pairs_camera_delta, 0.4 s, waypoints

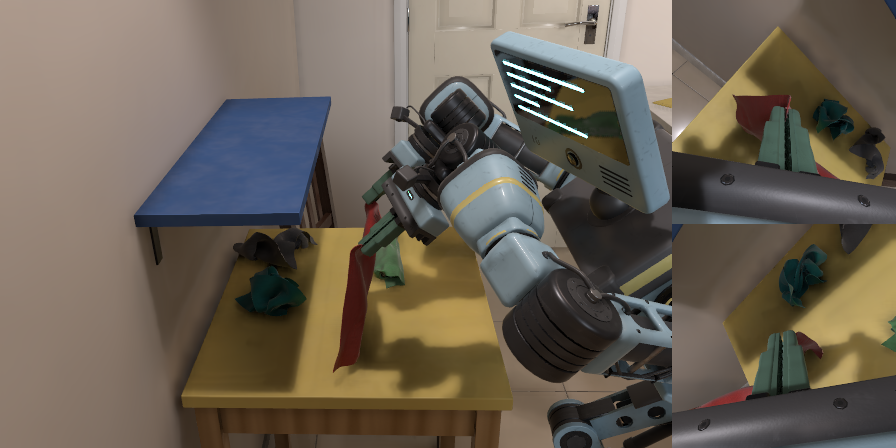R 64 -49 1181, -69 64 35, 42 -4 91, 2. L 51 33 1012, -69 63 36, -32 -70 63, 2. Base. Camera 715, -5 -90 -44

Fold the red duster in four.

R: position x=-7 y=-27 z=-12 rotation rx=-2.7 ry=+1.8 rz=+3.5 grip=+1 | L: position x=-7 y=-26 z=-13 rotation rx=+3.0 ry=-3.8 rz=+0.7 grip=+1 | base forward=+0 left=+0 turn_left=+0.0
